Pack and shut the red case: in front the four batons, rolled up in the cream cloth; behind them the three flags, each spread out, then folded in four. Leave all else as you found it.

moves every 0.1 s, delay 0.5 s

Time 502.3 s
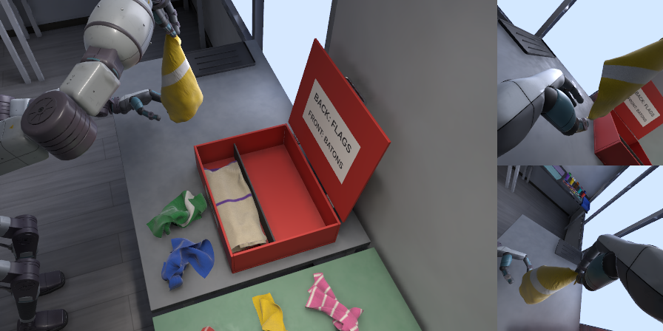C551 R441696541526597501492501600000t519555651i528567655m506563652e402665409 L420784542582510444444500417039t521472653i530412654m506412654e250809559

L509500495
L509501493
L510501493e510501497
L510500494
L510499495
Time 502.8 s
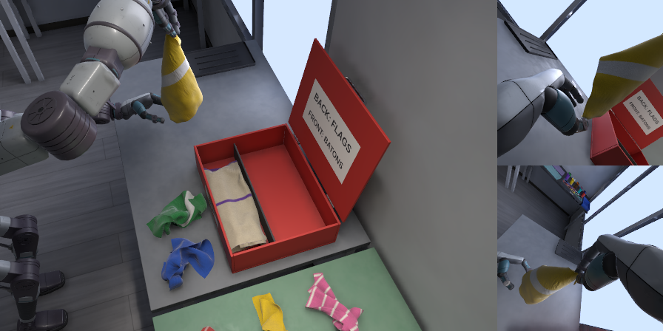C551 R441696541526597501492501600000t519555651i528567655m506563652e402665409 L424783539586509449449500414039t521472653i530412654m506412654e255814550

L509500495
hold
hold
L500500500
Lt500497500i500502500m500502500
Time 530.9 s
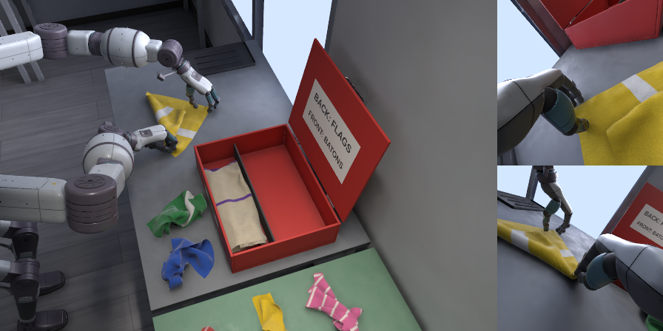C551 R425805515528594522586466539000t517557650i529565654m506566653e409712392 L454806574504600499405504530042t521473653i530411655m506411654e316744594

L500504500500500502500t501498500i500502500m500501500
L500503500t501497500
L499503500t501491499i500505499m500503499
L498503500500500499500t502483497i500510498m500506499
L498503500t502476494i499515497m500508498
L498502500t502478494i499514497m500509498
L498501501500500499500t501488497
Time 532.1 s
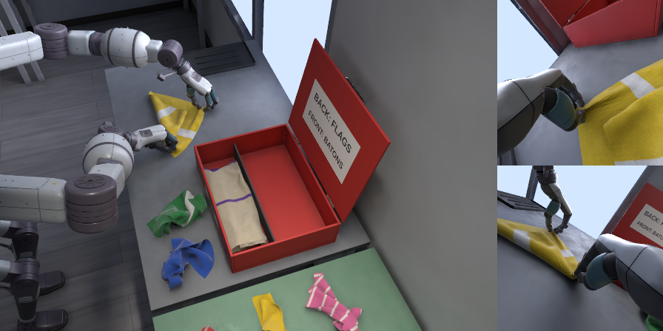C551 R425805515527594522586466539000t517557650i529565654m506566653e409712392 L453807574502600499405502530002t523448648i529428651m506421652e315744595

L498501500500500499500t499508503i500496502m500499502
L497502501500500498500t499506502m500500501
Lt500499501i500502500
L497503501499500499500t501491498i500508498m500503499
L498503501499500499500t501485496i500511497m500505498
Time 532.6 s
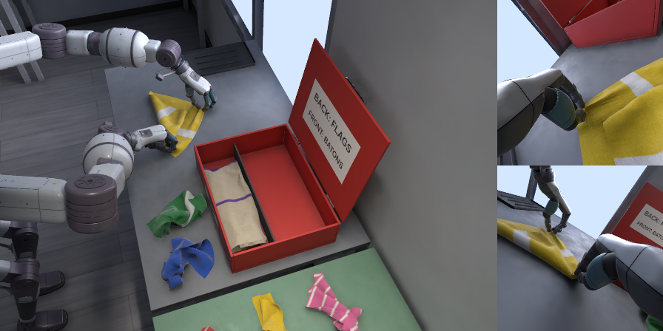C551 R425805515527594522586466539000t517557650i529565654m506566653e409712392 L452806575504600498405504530012t522456651i530425653m506422653e314744596

L498503501t501488496i500508497
Lt500496499i500502499
Lt500503502i500499501m500500501
Lt500506502i500497501m500499501
hold
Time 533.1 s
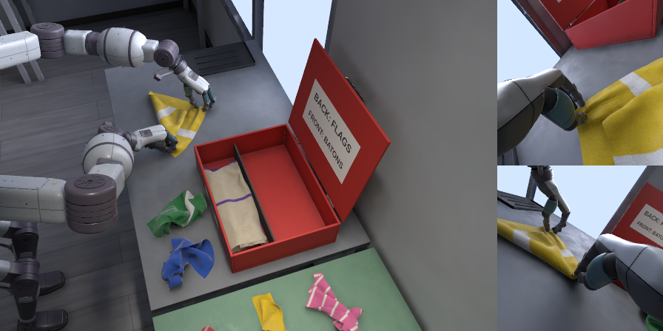C551 R425805515528594522586466539000t517557650i529565654m506566653e409712392 L451806575506600498405506530009t522455652i530427654m506423654e311745597

Lt499505502i500498501
Lt499505502
Lt499504502
L500502500500500499500t500497500i500504499m500502500
L499502501499500497500t501490497i500509497m500505499
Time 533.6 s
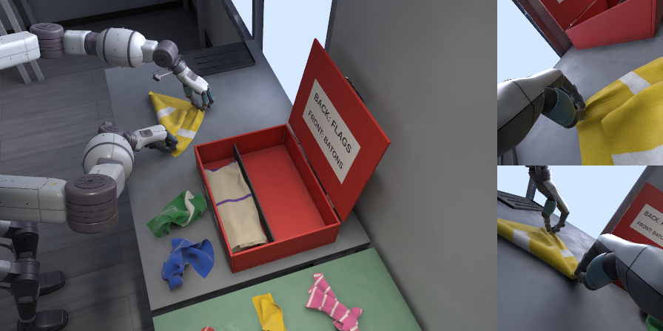C551 R425805515528594522586466539000t517557650i529565654m506566653e409712392 L451806575507600497405507530002t522450651i530428653m506425654e311745597

L499503501499500497500t502480492i500514494m501508497
Lt503478490i499515494m501508497
Lt503480491i499515494
hold
Li500516494m500504499
Lt504481492
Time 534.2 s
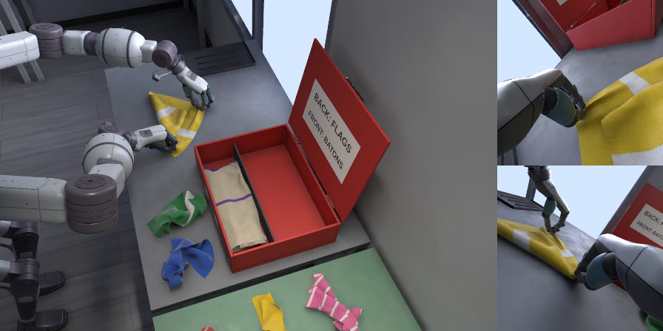C551 R425805515527594522586466539000t517557650i529565654m506566653e409712392 L450806575509600497405510530000t522447650i530431653m506430652e309746597

Li499515494m500505498
Li499515494
Lm500505498
Lt504483493
hold
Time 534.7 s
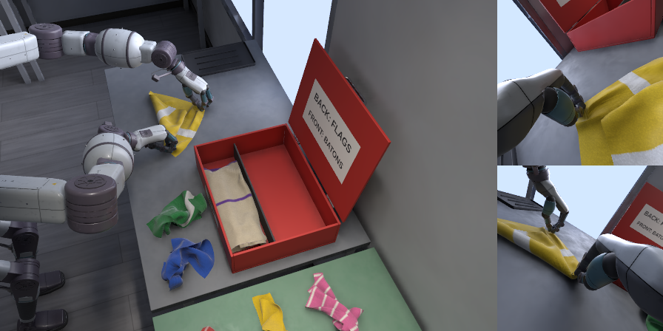C551 R425805515528594522586466539000t517557650i529565654m506566653e409712392 L451807575510599497405510530000t521442649i530433653m506433652e309746597

Li498516493m501505498
Lm501506498
Lt505482492i498517493
hold
L500500500
L500498500m500506497
L500495500i499518492
L501493500
L501492500
L500492500
L500492500
L500491500
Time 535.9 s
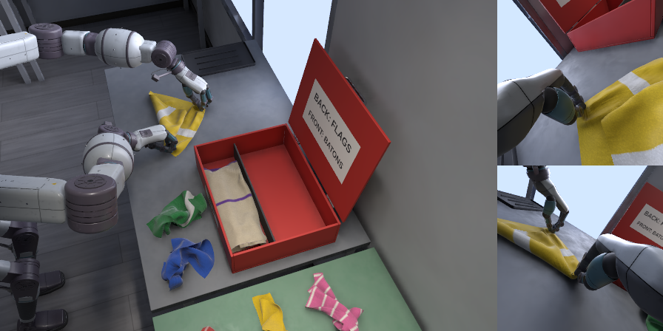C551 R425805515527594522586466539000t517557650i529565654m506566653e409712392 L450806575510599497405510530000t520441649i530432654m506435652e309745598

L500493500e500495502
L500496500e500495502
Lt504484492i498516493m500505498
Lt503490495i499512495m500502499
Lt502498498i500507497m500500501
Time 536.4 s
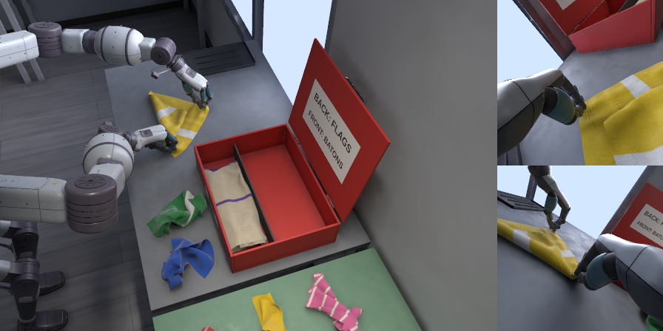C551 R425805515528594522586466539000t517557650i529565654m506566653e409712392 L451802575510599497405510530000t520441649i531433654m506435652e309744598

Lt501505501i500502500m500497502
Lt500509502i500498501m500496502
Lt500509502i500497501m500495501
L499500500t500516503i501488502m500489501
L498499500501500501500t500524502i500480501m500481501
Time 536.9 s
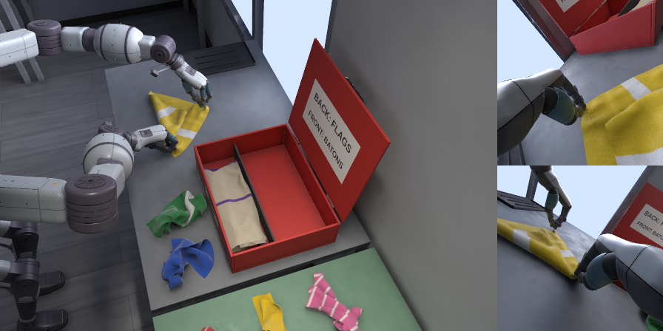C551 R425805515527594522586466539000t517557650i529565654m506566653e409712392 L451801575510599497405510530000t520442649i531433654m506434653e309743599

L497499500t501526501i499477500m500477500
L498499499500500501500i499483499
L498500499500500502500
L498500499i500497500
L498500500501500502500
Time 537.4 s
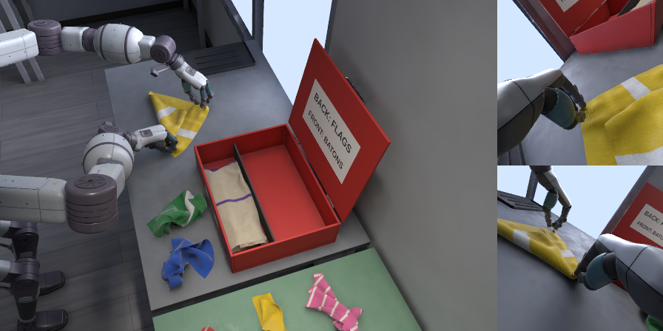C551 R425805515527594522586466539000t517557650i529565654m506566653e409712392 L450801575509600497405510530020t520462653i532421656m506421655e309743599

L498500500t501499501i499501500
L498499499
L498499499500500501500
L498499500500500502500
L498499499
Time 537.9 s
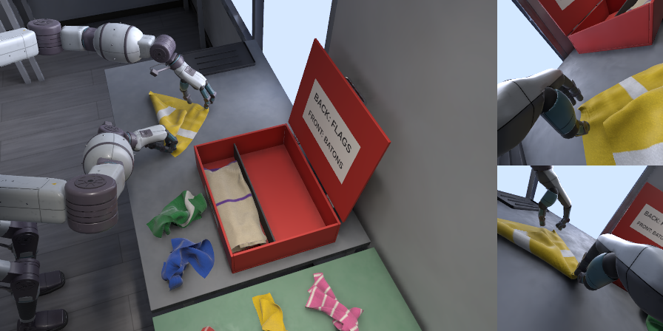C551 R425805515527594522586466539000t517557650i529565654m506566653e409712392 L449801575507600498405507530055t521480653i531404655m506405655e309742599

L498500499501500501500
L498501499501500501500
L498502500
L497503500
L497504499
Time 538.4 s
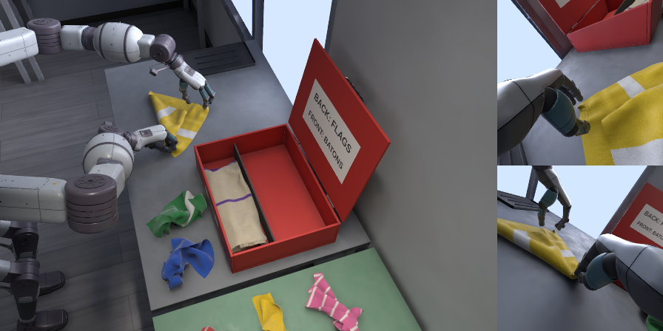C551 R425805515527594522586466539000t517557650i529565654m506566653e409712392 L448800575504600498405505530053t522478654i530405655m506405655e309741599

L498504499
L498505499
L498504500
L499504500
L500504500
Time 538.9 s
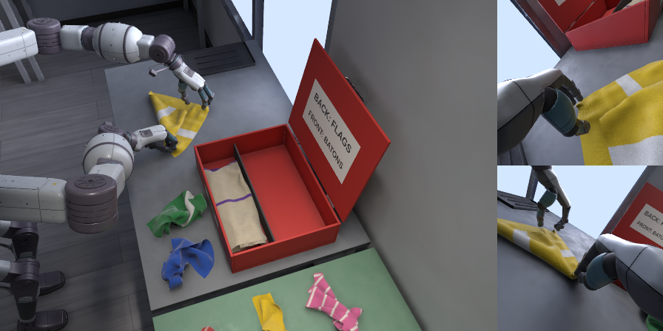C551 R425805515527594522586466539000t517557650i529565654m506566653e409712392 L447801574504600499405504530053t522478654i530405655m506405655e309741599

L500505499
L500505500
L500505500
L500504500
L500504500
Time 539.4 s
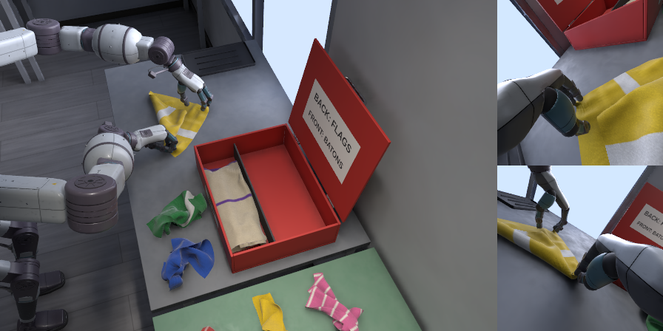C551 R425805515527594522586466539000t517557650i529565654m506566653e409712392 L446803574504600499405504530053t522478654i530405655m506405655e308742599

L500504500
hold
hold
hold
L500502500500500502500t500501500
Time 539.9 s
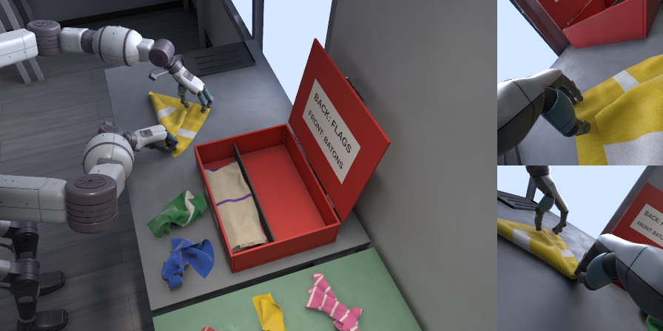C551 R425805515527594522586466539000t517557650i529565654m506566653e409712392 L446806574504600499405504530053t522478654i530405655m506405655e308743599

L500503500501500503500t500499500i500502500m500502500
hold
L499502500t500498500i500503500
L498502501t500496499i500504499
L498502501t501489498i500509498m500504499
L498502501t501481496i500513497m500507498
Lt502475494i500517497m500509498
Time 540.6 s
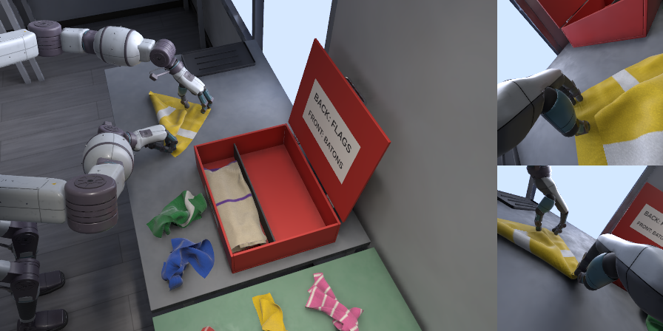C551 R425805515528594522586466539000t517557650i529565654m506566653e409712392 L446806574501600500405501530052t521478653i530406655m506406655e310743598

L498501501t502478494i500514497m501509498
Lt501489497m500507499
L498499501t499501501i500502500m500504500
L499499500t499507503i500498501m500501501
L499500500t499509504i500495503m500499502
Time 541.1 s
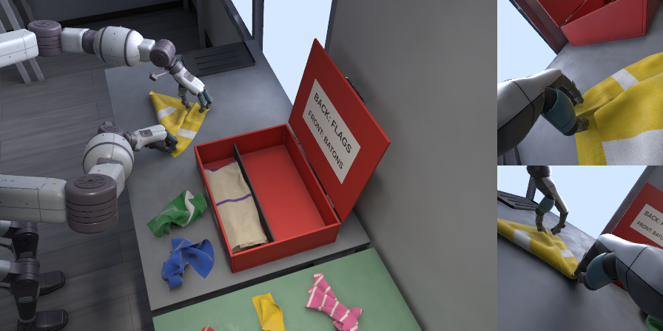C551 R425805515527594522586466539000t517557650i529565654m506566653e409712392 L445807574501600500405501530027t522463651i530418653m506412653e309743599

L499500500t499512504i500492503m500497502
L498500501t499513504i500491503m500497502
Lt499509502i500494501m500499501
L498501500i500496501
Lt499500500i500499500m500502500
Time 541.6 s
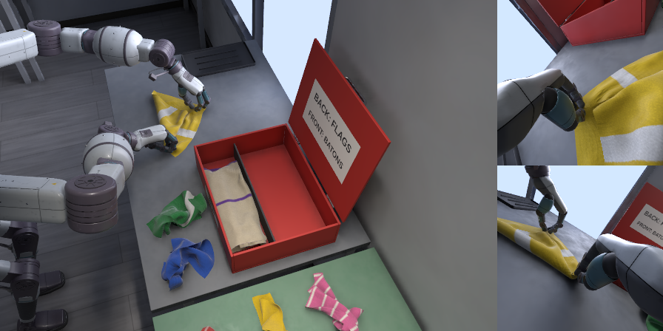C551 R425805515528594522586466539000t517557650i529565654m506566653e409712392 L444806575501600500405501530009t523453649i530427651m506420653e308743599

L499502501t500499500i500499500m500501500
L499502501t500493499i500504499m500502499
L498502501t501484496i500510497m500504498
Lt502476492i500516495m500507497
Lt502479493i500513496m500507498
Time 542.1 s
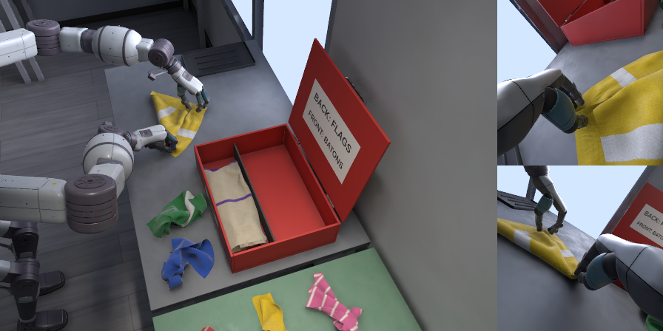C551 R425805515528594522586466539000t517557650i529565654m506566653e409712392 L444806575501600500405501530027t522466653i530418655m506418654e307743599

Lt501490497i500506499
L500499500t501497500i500503500
Lt500501501i500502500m500500501
Lt500504502i500500501m500499502
Lt500506503i500499501
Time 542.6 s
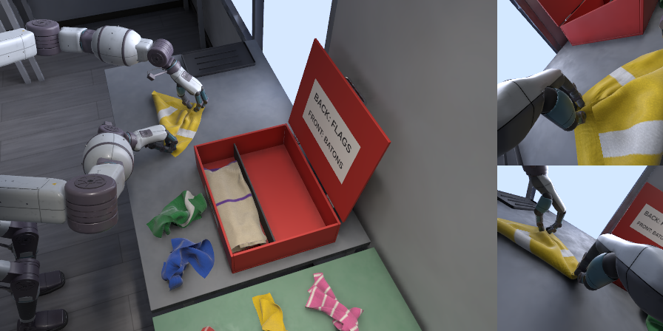C551 R425805515527594522586466539000t517557650i529565654m506566653e409712392 L443807575501600500405501530000t523447648i530429651m506424652e307743600

Lt499506503i500498501m500499501
Lt499505502
Li500498501
Lt500503501
hold
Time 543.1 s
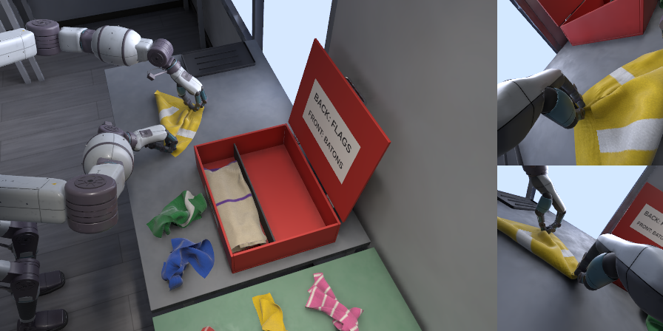C551 R425805515527594522586466539000t517557650i529565654m506566653e409712392 L443806575501600500405501530001t522449650i530428653m506426653e307743600

Lt500497499i500502500m500502500
Lt501491497i500506498m500503499
Lt501490497i500506498m500504499
Lt501494498
Lm500501500
Lt500495499m500501500
Lt501487495i499509497m500504499
Lt502479491i499514494m500507497
